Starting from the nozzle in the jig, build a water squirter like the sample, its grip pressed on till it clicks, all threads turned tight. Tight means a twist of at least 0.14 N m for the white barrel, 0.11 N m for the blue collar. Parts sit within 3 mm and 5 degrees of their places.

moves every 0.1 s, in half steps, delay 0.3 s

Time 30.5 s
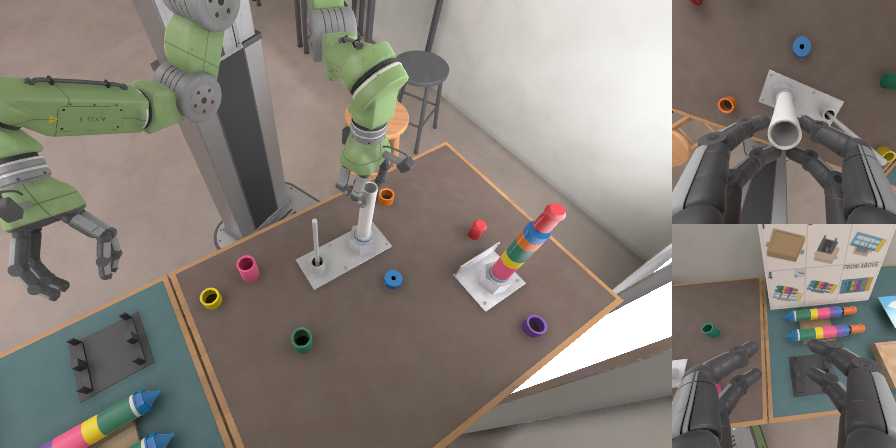C556 R407621311530574440411500455053t518465646i518535646m482535646r482465647e428608405 L514637368500600500440500420032t519524647i518476647m482489643r482511643e498597440

Lm500497501r500503501
hold
hold
Re500498500 L500500496500460500500m500499500r500501500e501500492
L501498490500420500500
L503498488500404500500
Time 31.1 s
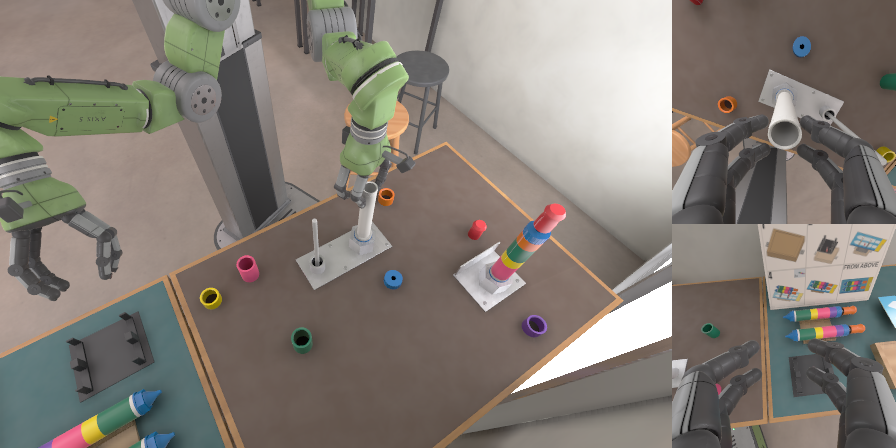C556 R407621311530574440411500455053t518465646i518535646m482535646r482465647e428608405 L514637368500600500440500420034t519525647i518475647m482476647r482524646e498597440

L505498492500402500500
L508498495500402500500
L510498497498402500500
L510498499498400500500
L508498503500400500500
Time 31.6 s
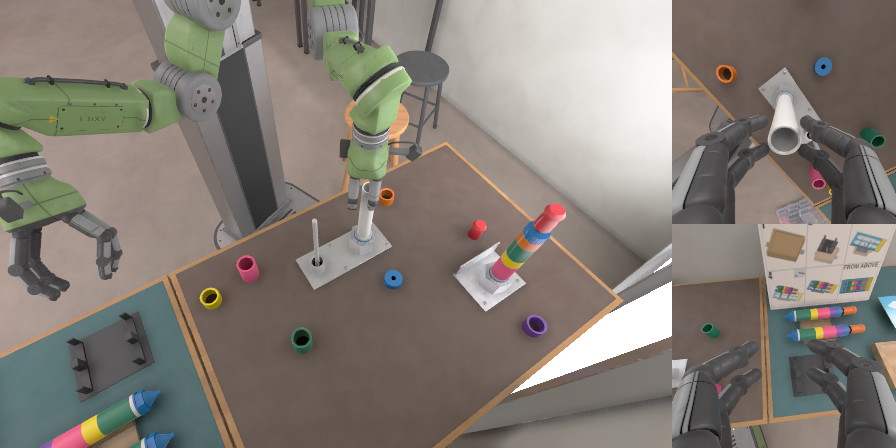C556 R407621311530574440411500455053t518465646i518535646m482535646r482465647e428607406 L515637365500600501499501400034t519525647i518475647m482475647r482525646e499595438

L506498506500402500500
Re500498500 L507498508500402500500e502496504
L504498506500402498500
L500498504500408500500t500497500i500503500m500503500r500497500
L498498504500440500500t500494500i500505500m500505500r500495500
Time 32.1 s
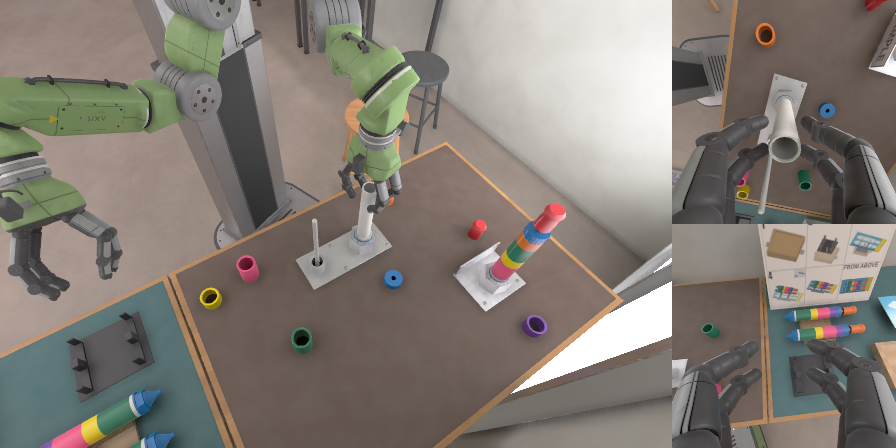C556 R407621311530574440411500455053t518465646i518535646m482535646r482465647e428607406 L517637365500600500578500438034t519525647i518475647m482475647r482525646e500591438

Li500505500m500505500
Lt500494500i500505500m500505500r500495500
Lt500494500i500505500m500505500r500495500
Lt500494500i500505500m500505500r500495500
Lt500494500i500506500m500505500r500495500
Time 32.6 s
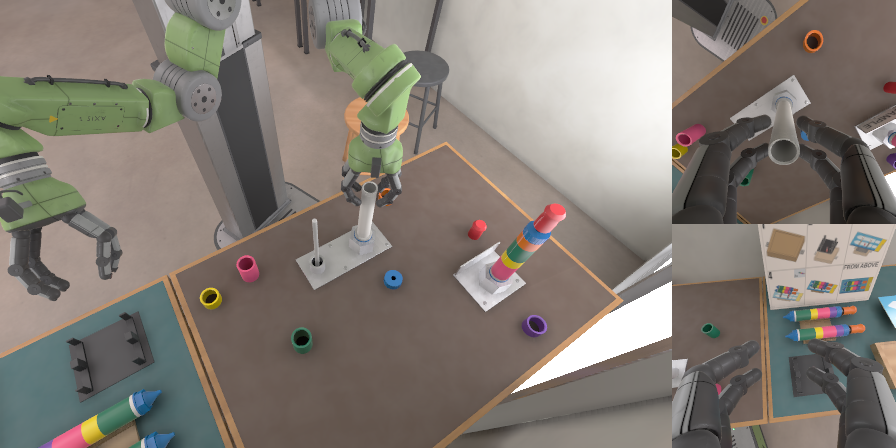C556 R407621311530574440411500455053t518465646i518535646m482535646r482465647e428607406 L518636365500600500600500495025t519520647i518479647m482479647r482521646e500589439

Lt500495500i500506500m500505500r500495500
Li500506500m500505500r500495500
Li500502500m500502500r500499500
Lt500494498i500508497m500508497r500493497
Lt500491496i500511494m500512494r500488495
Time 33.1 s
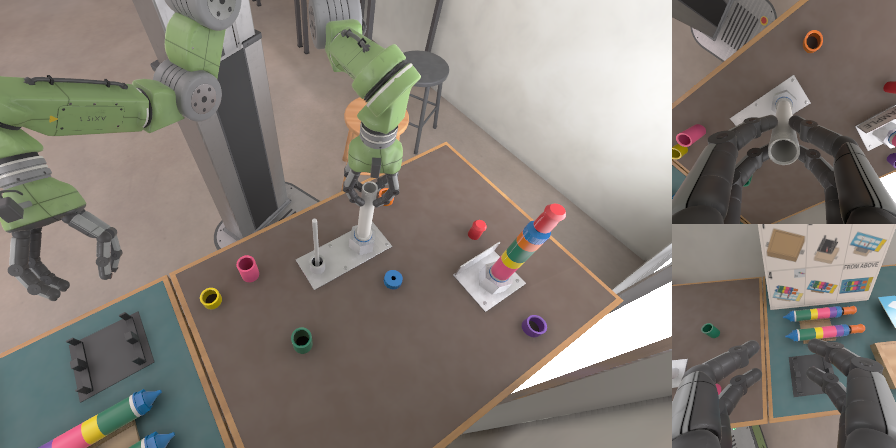C556 R407621311530574440411500455053t518465646i518535646m482535646r482465647e428607406 L518636365500600500600500495009t519511647i518486647m482486647r482514647e500589439

L500500502500506500500t500493497i500509496m500510496r500491496
L500502502500536500500m500508497r500492497
L500502502500570500500i500505498m500507498r500494498
L498502502500586500500t499497499
L498502504500590500500i500506498r500493498
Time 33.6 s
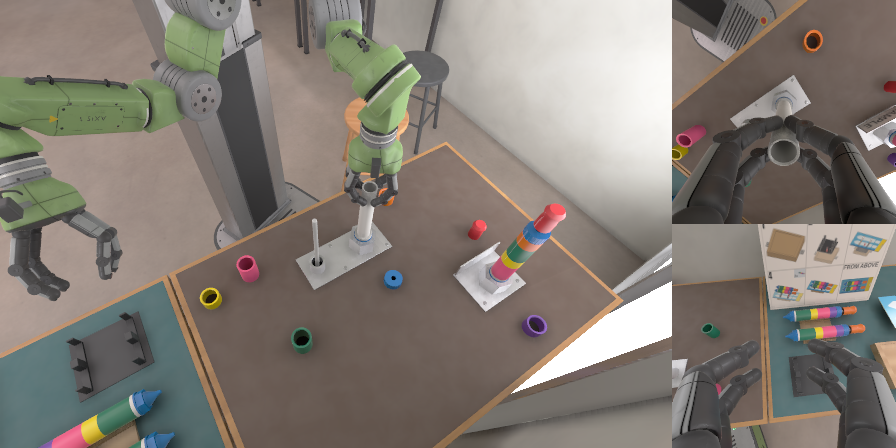C556 R407621311530574440411500455053t518465646i518535646m482535646r482465647e428607406 L518637365500600500600500493000t519507646i518491645m482490646r482511646e500590439

L500502504500590500500
L500502502500590500500
L500502502500590500500i500505498m500505498r500495498
L500502504500590500500t499499499i500504499m500504499r500496499
L500502504500590502500i500503499m500503499r500497499
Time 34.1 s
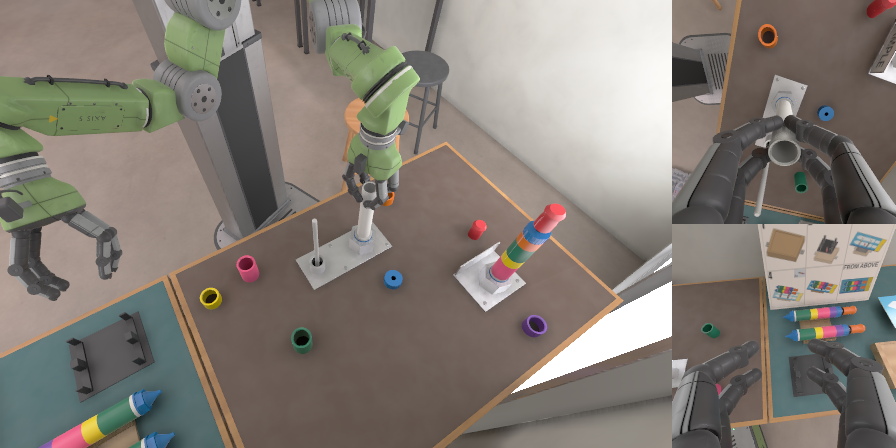C556 R407621311530574440411500455053t518465646i518535646m482535646r482465647e428607406 L518637365500600500569500428000t519507646i518491645m482491646r482511646e500592438

L500502504500584502500i500502499m500502499r500497499
L500500502500554500500t499499500
Lt499499500i500504499m500502499r500495498
Lt499499500i500506498m500503499r500493498
Lr500494498
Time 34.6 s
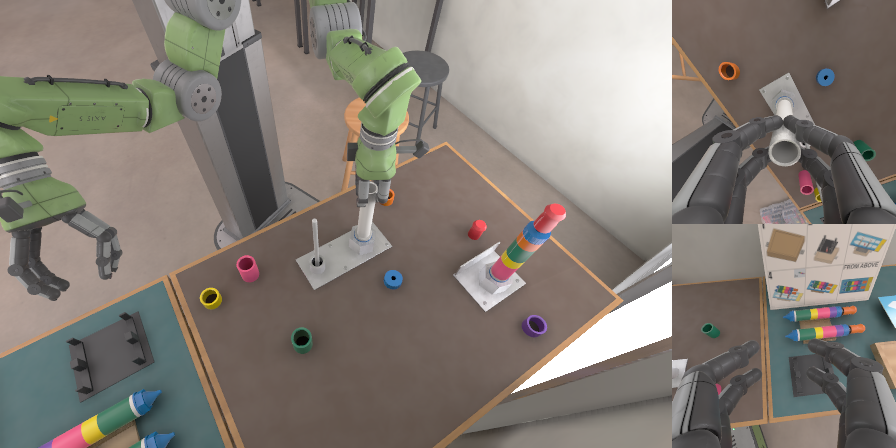C556 R407621311530574440411500455053t518465646i518535646m482535646r482465647e428607406 L518637365500600500496500400000t519506645i518491646m482492645r482511646e500594437

Lt499500500i500505498m500502499r500495498
Lt499505501i500500499m500497500r500500499
Lt499514502i500491501m500488502r500508500
Lt499519502i500486501m500483502r500513500
Lt499519502i500486501m500483502r500513501
Lt499510500r500508500
Lt499503500m500496500
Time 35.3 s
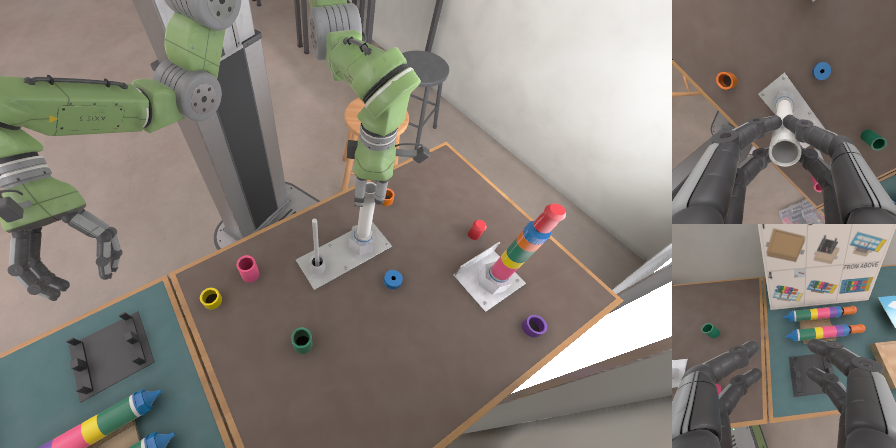C556 R407621311530574440411500455053t518465646i518535646m482535646r482465647e428607406 L518637365500600501488501401003t520508645i518489646m482490645r482513646e500595437

Lr500501500
Lt500499500
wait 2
L498480504
L498462504
L498452504498494500500
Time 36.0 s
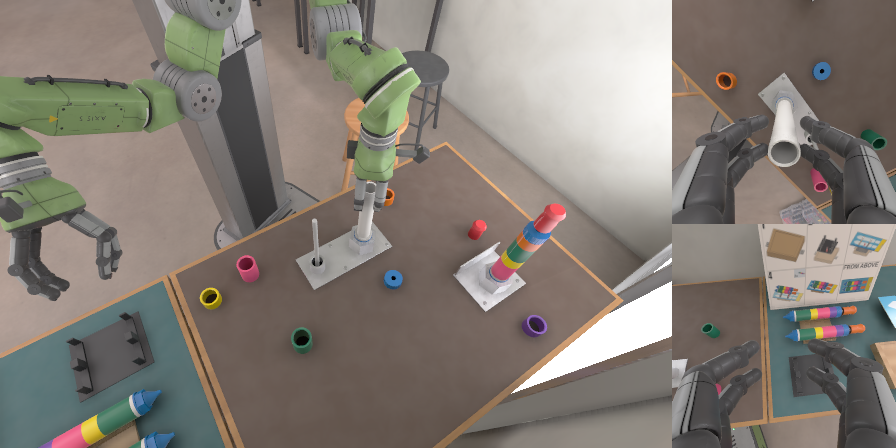C556 R407621311530574440411500455053t518465646i518535646m482535646r482465647e428607406 L518637365500600501487501401034t518525647i518475647m482475647r482525647e500595437

L498454506496482502500
Re500502500 L493460513490450505500e498476522
L487472519486420507500t500497500i500503500m500503500r500497500
L479480519485406509500t500495500i500505500m500505500r500495500
L475486518485402513500t500495500i500505500m500505500
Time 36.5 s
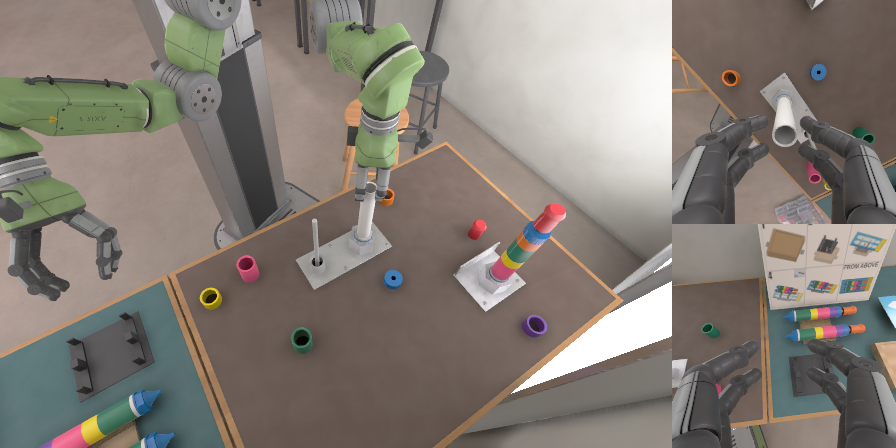C556 R407621311530574440411500455053t518465646i518535646m482535646r482465647e428607406 L518629365500600499493499400034t518525647i518475647m482475647r482525647e500591437

L473492516485402517500t500499500i500502500m500502500r500498500
L471496514485404519500t500494498i500509497m500509497r500491497
L467498510486406523500t500499500i500502500m500502500r500498500
L466500508486406527500t500496499i500506499m500506499r500495499
L468502504486406531500t500502501i500497501m500498501r500502501
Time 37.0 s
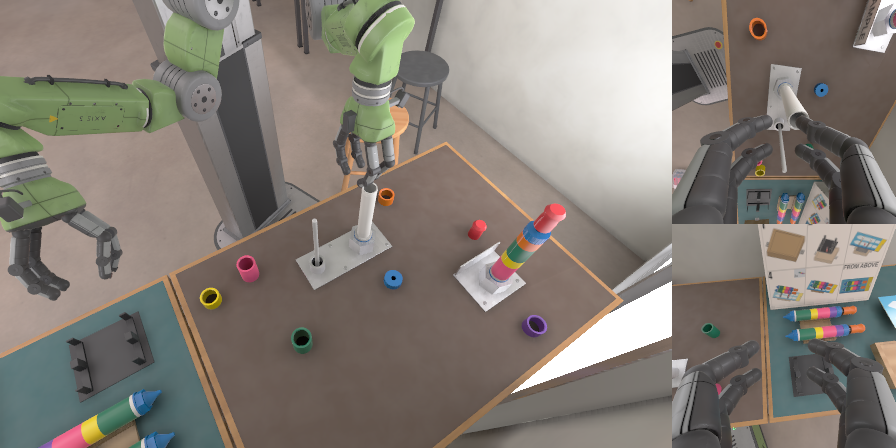C556 R407621312530574440411500455053t518465646i518535646m482535646r482465647e428607406 L512624369497599483569490428024t518520647i518479647m482479647r482521647e497590449

L468502502486406533500i500498501m500498501r500502501
L466502500488408537500
L468502496489408539500
L471502492489410543500
L473502492487412545500e492512531
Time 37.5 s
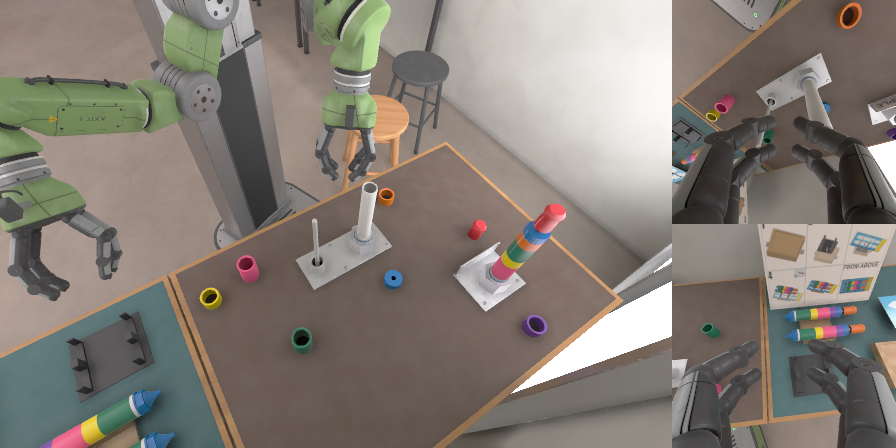C556 R407621311530574440411500455053t518465646i518535646m482535646r482465647e428607405 L504624370494594467599508507020t518518646i518482646m482483646r482518646e493593461

L475502490489414547500e492512531
L477504488489414551500e494510528
L481502487490416555500e496508524
L483504487490418557500
L487502485490420559500
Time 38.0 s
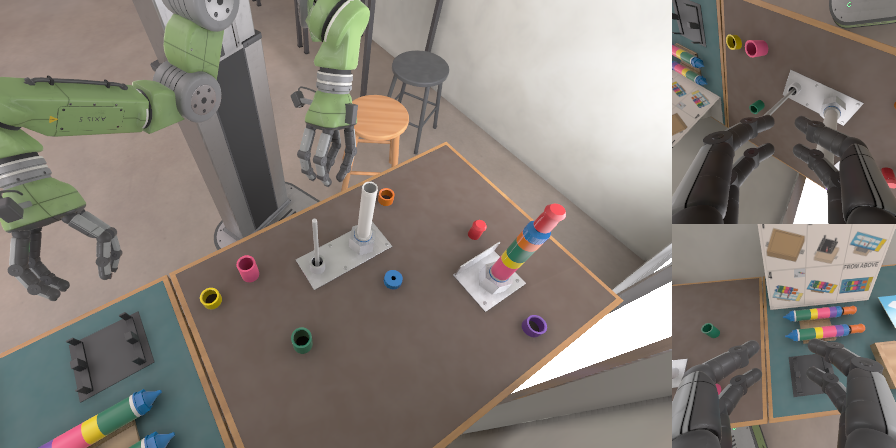C556 R407621311530574440411500455053t518465646i518535646m482535646r482465647e428608405 L496624367492587452554544572022t518519647i518481647m482481647r482519647e490595469

L491502487490422563500
L493504486490424565500
L497506484493426567500
L499510484493430569500
L503510484493432571500
